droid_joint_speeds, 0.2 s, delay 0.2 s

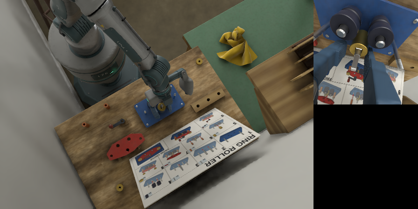R joints -20 10 121 -17 29 36, 521 143 62, 38 -1 -92, 3 100 0, 41. Torso joints 40. Camera 633 26 1033, -15 9 -98, 52 85 0

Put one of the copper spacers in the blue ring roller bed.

[-0.02, -0.14, -0.11, 0.11, 0.25, -0.11, 0.54, 0.000]
